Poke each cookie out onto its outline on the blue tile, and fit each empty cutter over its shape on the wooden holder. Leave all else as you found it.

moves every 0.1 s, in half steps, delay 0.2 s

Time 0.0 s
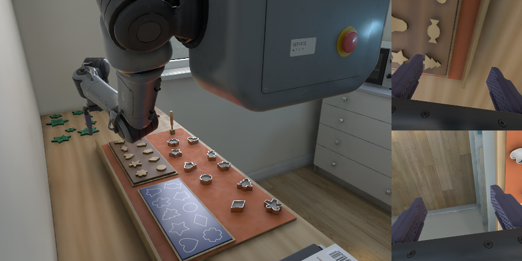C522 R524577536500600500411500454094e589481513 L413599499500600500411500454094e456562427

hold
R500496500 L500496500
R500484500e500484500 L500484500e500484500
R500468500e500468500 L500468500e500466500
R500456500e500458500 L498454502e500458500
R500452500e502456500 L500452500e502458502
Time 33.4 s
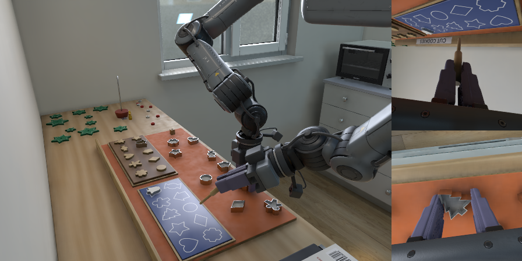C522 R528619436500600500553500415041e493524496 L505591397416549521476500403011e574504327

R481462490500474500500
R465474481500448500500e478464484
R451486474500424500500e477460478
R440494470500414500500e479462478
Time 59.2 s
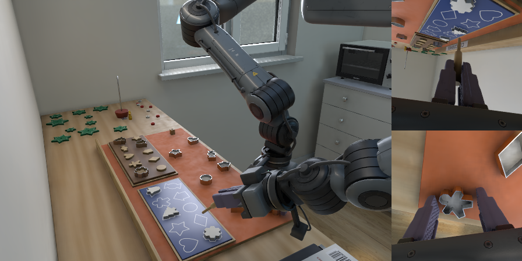C522 R540619411500600500421500561056e497509456 L504591384433549556435499424011e596503315

R500500500500500500490
R500500500500500500490
R500500500500500500490
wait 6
R500482500
R498464500500502500500
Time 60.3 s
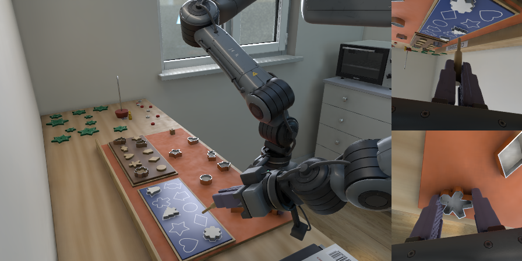C522 R540619411500600500421500561044e497509456 L504591384433549556435499424011e596503315

R482458500500512500500
R464462504500524500500
R426474510500548500500e466476540
R393488515502570500500 L498500502
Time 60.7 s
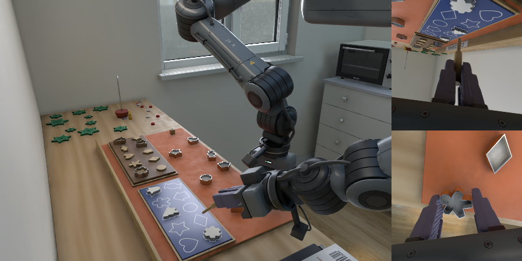C522 R539613411500600500423500564044e495506458 L504591384433549556435499424011e596503315

R374494515500580500500 L494500510
R372498515500582500500 L486500519e477502509
R372500515500582500500 L473502536
R370500516500582500500 L458502550
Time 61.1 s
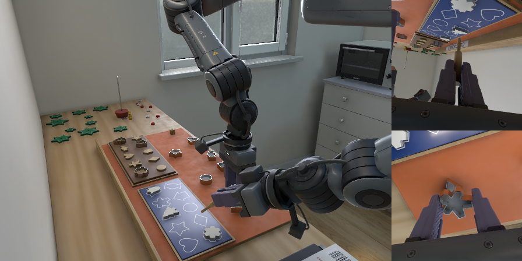C522 R517609414500600500462500593044e487502470 L504591384433549556435499424011e595503316

R373502517500582500500 L451506560
R376502514500580502500 L450506560
R392510513500570502500 L449508556e445518538
R416518510500554500500 L448510552
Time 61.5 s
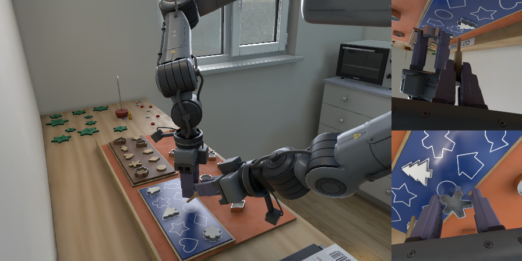C522 R489609417501600500525500597044e484502481 L496592395433549556435499424011e586507321

R448520505500534500500 L454510545
R476516501500516502500 L464510534
R492510500500506502500 L478506519
L490504508
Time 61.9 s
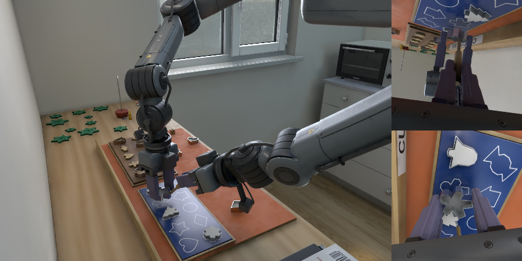C522 R469613420501600500564499577044e485505481 L483594408433549556435499424011e575511330

R500500500
L498500500
hold
hold
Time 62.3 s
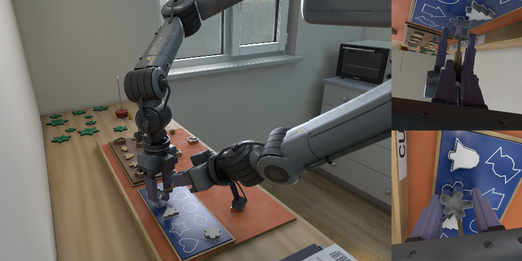C522 R469613420500600500565500576044e485506480 L481595410433549556435499424011e573513333

R500506500 L497506503
R500510500 L493512508
R500510500 L490516510
R500510500 L490520510
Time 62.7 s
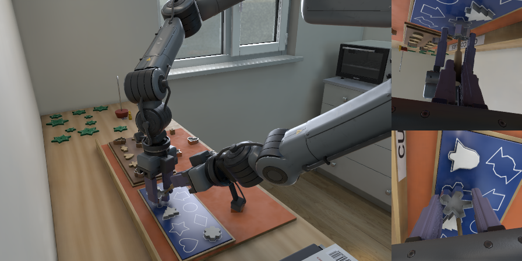C522 R469614420500600500565500576044e485506480 L480596410433549556435499424011e572513333

L491520508
R502504500 L491516508
L489512506
L493510508e489502515
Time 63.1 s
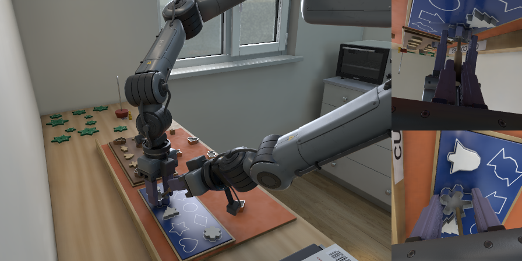C522 R469616420500600500565500576044e486507480 L479600412433549556435499424011e571516337

L497506505
hold
hold
hold
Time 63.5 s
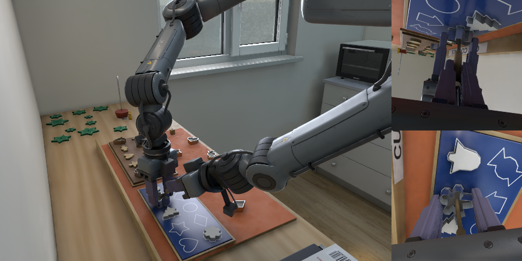C522 R469616420500600500565500576044e486507479 L477602413433549556435499424011e569517340

hold
L507490492
R500498500 L517476484
R500490498 L526466478
R498480500 L531460475502500500500
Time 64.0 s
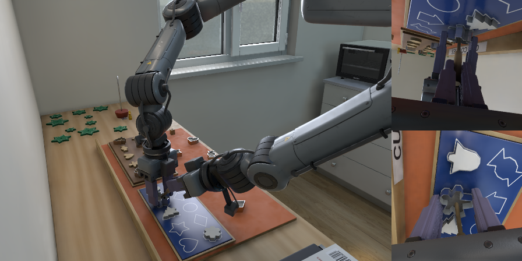C522 R469616420500600500565500576044e486507479 L478600412433549556435499424011e569517339

R493468514500498500500 L542466466502496500500
R482466532500494500500 L554474458500492500500e547476451
R465478565500488500500e477472556 L564484454500490500500e555478453
R450492593500482498500 L571488452502488500500e566484455
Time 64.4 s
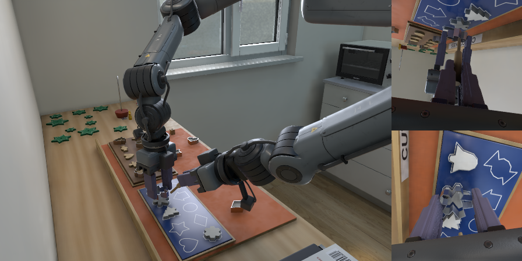C522 R467611422500600500564500577044e484505482 L486592405432549554437500422011e576511329

R443498606500478498500 L576494453502488500500
R442500609500478500500 L576498453500488500500
R441500607500478500500 L576502453500488500500
R443502604500478500500 L574504455500488500500e569492477
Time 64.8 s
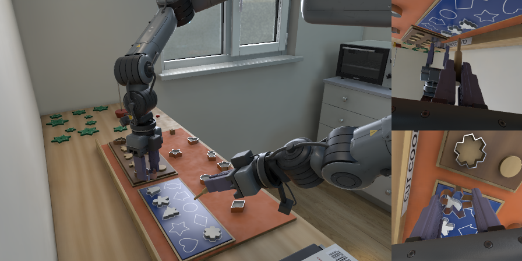C522 R457609442500600500552500585044e480499497 L503590394428549548445500417011e590507319

R450506593500482500500 L565506461500490500500e558490483
R461508574500486500500 L552506468500492500500e547494490
R475508544500490502500 L533504481e529496494
R488508521 L514502491500498500500
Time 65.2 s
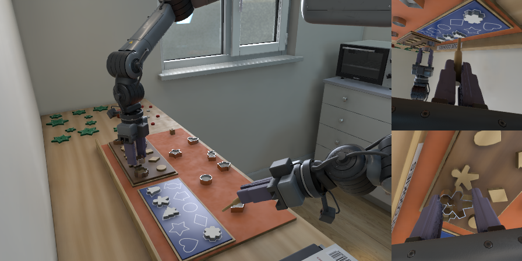C522 R445610464501600500539500592044e480496511 L518591385424550542452500412011e606505314

R495510507 L505500497
R498512502
L500500500
R500502498500498500500
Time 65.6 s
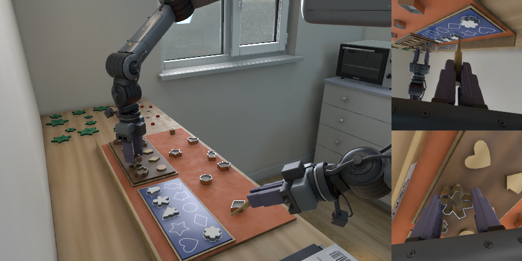C522 R442612469500600500536500593044e481496513 L521591383423550540453500412011e610504313

hold
hold
R500500500
R500504500
R502508500
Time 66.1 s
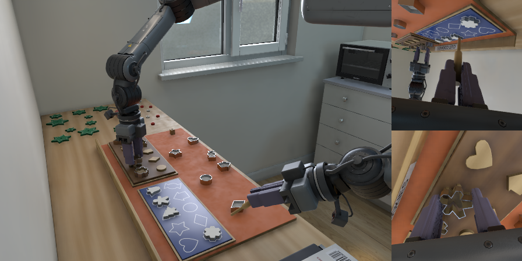C522 R442613469500600500535500594044e481497512 L521591383423550540453500412011e610504313

R502510500
R500510500
R500510500
R500510500
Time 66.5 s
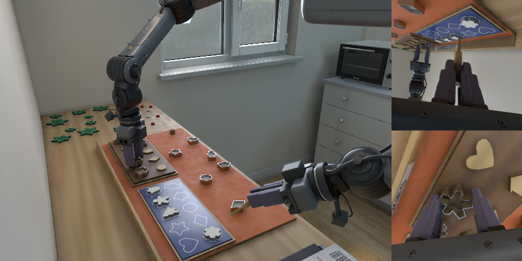C522 R442614469500600500535500594044e481498512 L521591383423550540453500412011e610504313

hold
hold
hold
R500500500500500500510
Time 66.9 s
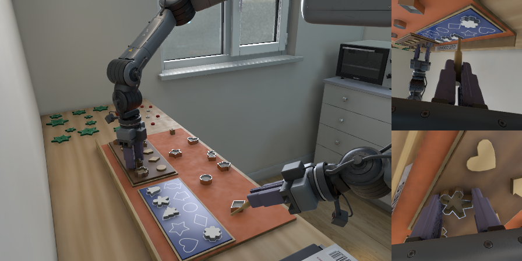C522 R442616469500600500535500594044e481499511 L521591383423550540453500412011e610504313

R500500500500500500505
hold
hold
hold
hold
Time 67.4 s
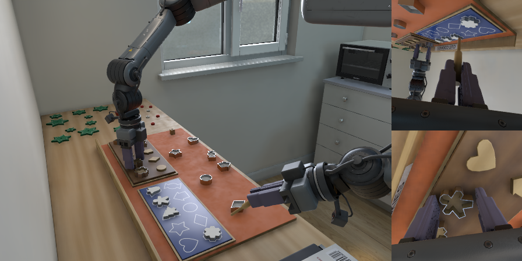C522 R442616469500600500535500594054e481499511 L521591383423550540453500412011e610504313

hold
hold
R500484500
R502468500500502500500
R511466494500508500500
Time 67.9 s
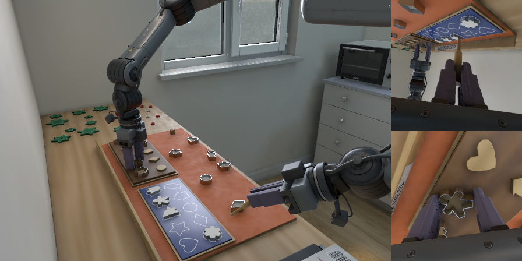C522 R443616469500600500535500594049e481499511 L521591383423550540453500412011e610504313

R526474480500516500500
R556488457500532498500e501500504
R583498439500548498500e500508492
R597500430502556500500
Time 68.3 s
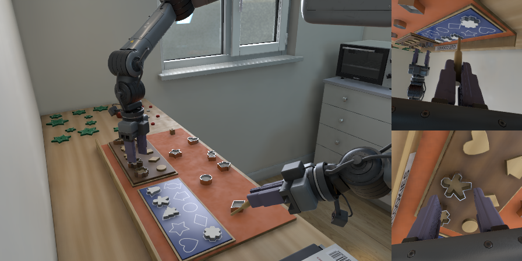C522 R445609467500600500541500591049e481495514 L521591383423550540453500412011e610504313

R599500429500558500500
R597500428500558500500
R597500430500558500500
R597500428500558500500
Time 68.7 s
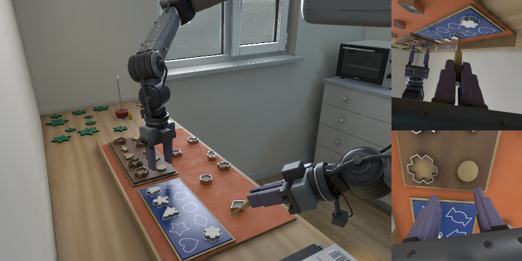C522 R468609450500600500577500563049e481499512 L521591383423550540453500412011e610505313

R597502430500558498500
R597500428500558498500e515534437
R597500428500556500500e518534431
R597500428500556500500e525538427
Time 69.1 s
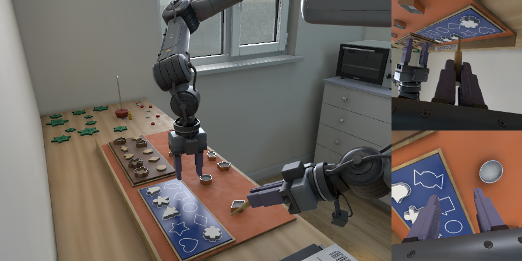C522 R490609434500600500597500524049e484508502 L521591383423550540453500412011e610505313

R596502432500556498500e526528423
R582508442500550500500e523516426
R564516454500540500500e526518439
R541518473500524500500
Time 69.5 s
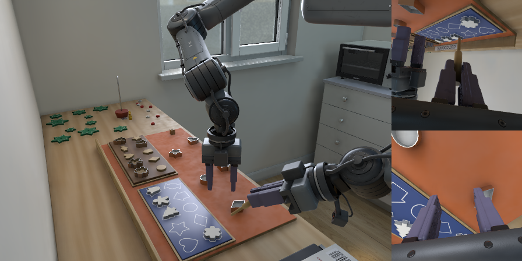C522 R511609418500600500598500482049e489515486 L521591383423550540453500412011e610504313

R519514486500512500500
R505508495
hold
hold
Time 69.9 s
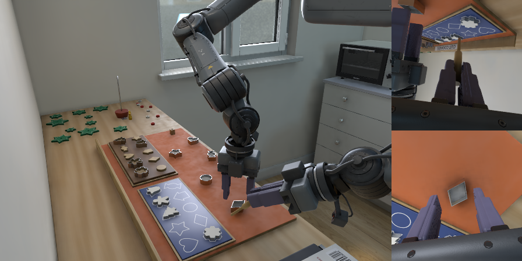C522 R519613413500600500594500466049e493518477 L521591383423550540453500412011e610504313

R500508502
R500516500
R500522500
R498522500
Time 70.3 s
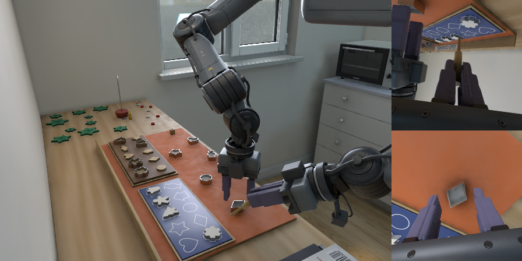C522 R519614413500600500594500466049e494519477 L521591383423550540453500412011e610504313

R500518500
R500514500
hold
hold
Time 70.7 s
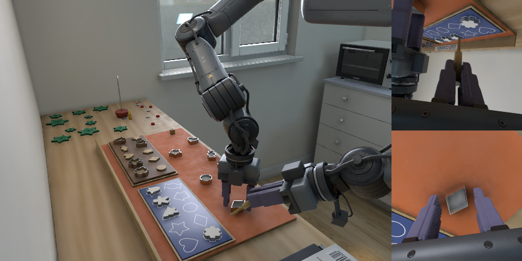C522 R519618413500600500594500466049e495520476 L521591383423550540453500412011e610504313

hold
R500500500500500500460
R500500500500500500460
R500500500500500500460
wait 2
R500500500500500500460
R500500500500500500472
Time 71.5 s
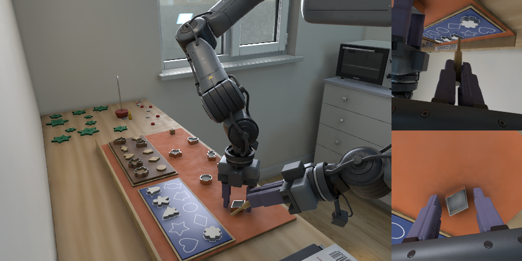C522 R519619413500600500594500466042e495521476 L521591383423550540453500412011e610504313

hold
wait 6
R500482500
R500466500500498500500
R491460498500488500500
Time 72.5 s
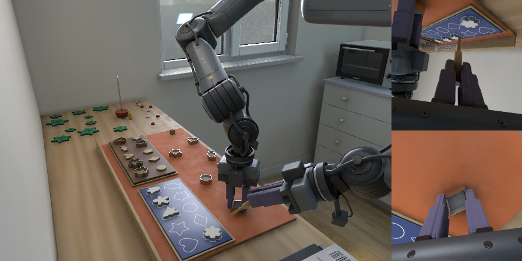C522 R519619413500600500594500466027e495521476 L521591383423550540453500412011e610504313

R484462493500474500500
R468472484500448500500 L495502505
R454486477502422500500 L490504510
R447494473500412500500e487458468 L478506521
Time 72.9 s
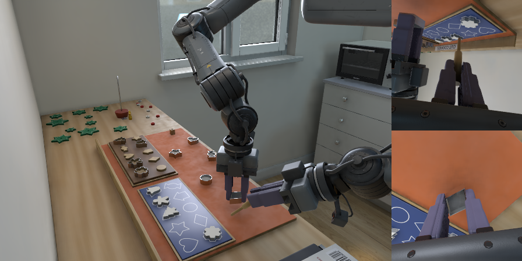C522 R517611412500600500597500476027e492517477 L521591383423550540453500412011e610504313

R447498473500410500500e489458468 L469508529
R445504475500408500500e495464468 L462510531
R447510474500410500500e501470467 L461510527
R454512475498422500500e503478469 L466510522
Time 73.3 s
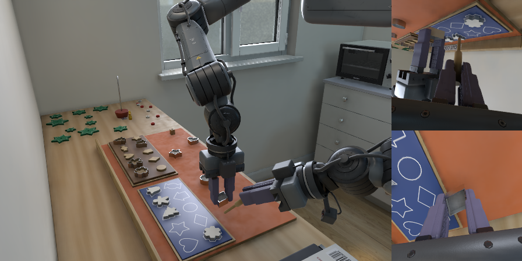C522 R506609406500600500592500539027e490508470 L517593388423550541453500412011e605508315

R465514481498436500500e506488472 L473508518
R477514489500460500500e508494480 L482504512
R489512494500480500500 L491502506
R496508499
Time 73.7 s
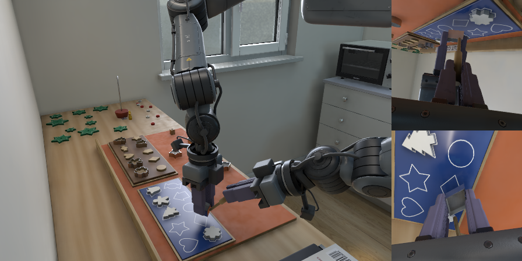C522 R497611402500600500559500581027e490503463 L510595392423550540453500412011e598511319

L500500500
hold
hold
R502504500 L494506501
R502510498 L491514504
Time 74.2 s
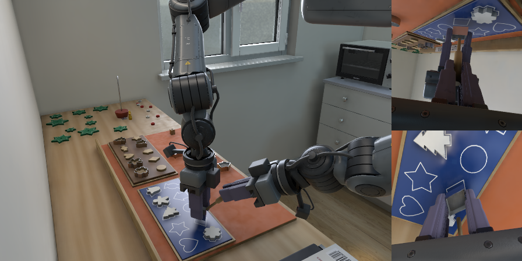C522 R494613401500600500547500588027e491503462 L508595393423550540453500412011e597512319

R500512498 L489518506
R502510500 L487518507
R500506500 L487516507
L489516506
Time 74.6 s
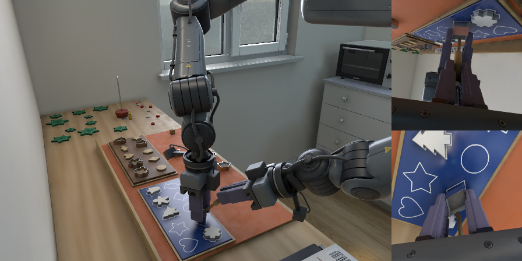C522 R495615400500600500547500588027e492504461 L506598394423550540453500412011e595513321

L491514504
R500500500 L491510504
L495506503
hold
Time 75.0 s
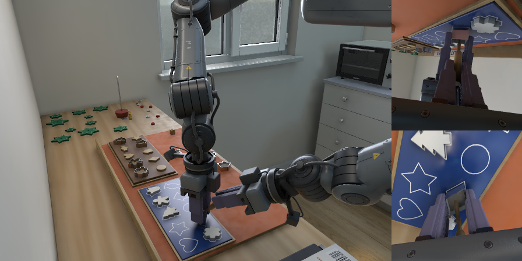C522 R495616400500600500547500588027e492505461 L504601395423550540453500412011e593516323

hold
hold
L509488494
R500498500 L520476490e515480483
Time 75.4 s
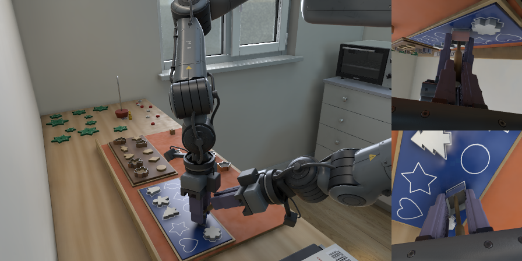C522 R495616400500600500547500588027e492505461 L503602396423550540453500412011e592517324

R502490498 L529466483e523472475
R498480502 L533462483e531472473
R491470514500508500500 L534468487502498500500e532478479
R484466532500520500500 L530476496502494502500e528488486
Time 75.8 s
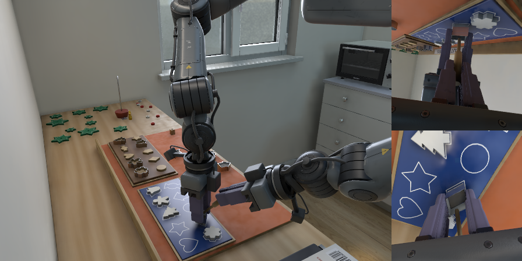C522 R495615400500600500547500588027e492504461 L507597394423550540453500411011e596513320

R467478566500540500500 L523482511500492502500
R453494596500556500500 L517488529500492500500
R446500612500564498500 L506492540500494500500
R444500610500566498500e478498607 L499496541500494500500
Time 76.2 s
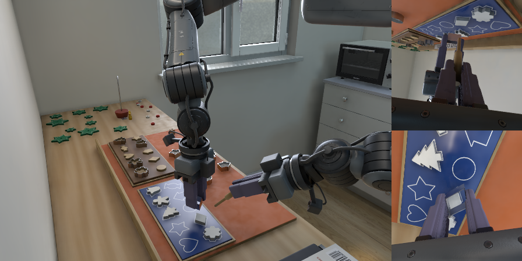C522 R492609405500600500557500582027e486501471 L513592392422549538456500410011e601510317

R442500611502568500500e486492607 L493500542500492500500
R444502612502568500500e494494604 L491502543500492500500
R445502614500566500500 L489504543500492500500
R444500610500566500500 L488502539500492500500
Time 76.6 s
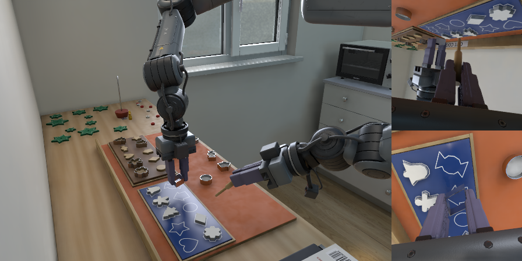C522 R480609430500600500589500545027e481501496 L514590400420549534461500408011e599515321

R444500610500566500500 L489502535500494500500
R445502606500564500500 L491504526500496500500
R452504592500556500500e515490562 L495502515
R463508574500544500500e511492543 L497500507500498500500
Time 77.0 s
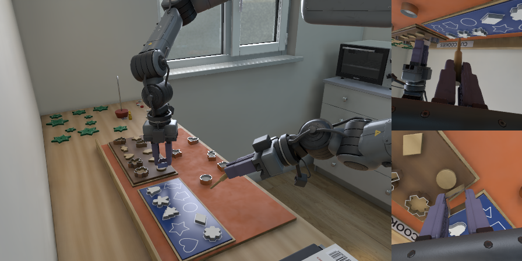C522 R466609458500600500599500488027e483500518 L512591411418549529467500406011e595522327

R477510544500528500500
R489510523502514502500 L500500502
R495510507
R500510500500500500500 L500500500
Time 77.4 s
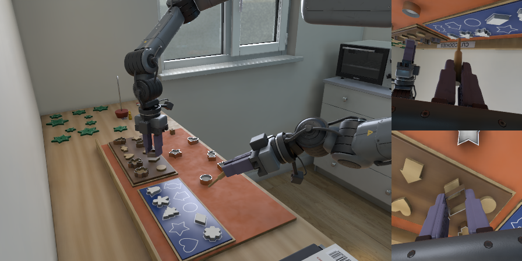C522 R457611475500600500589499455027e486499528 L511591413418550528468500405011e593524329

R500508500
hold
hold
hold
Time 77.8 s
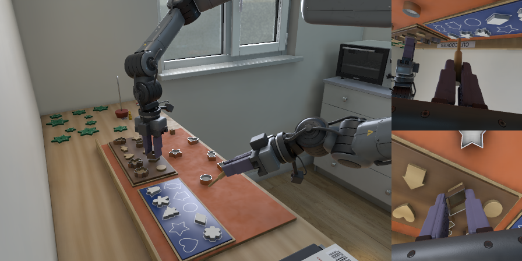C522 R457613476500600500588500453027e486500528 L511591413418550528468500405011e593524329

R500500500
R500504500
R502508500
R502510500
R500510500
R500510500
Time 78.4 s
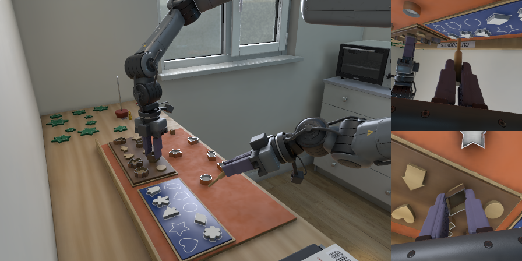C522 R457614476500600500588500453027e486500528 L511591413418550528468500405011e593524329

R500508500
R500504500
hold
hold
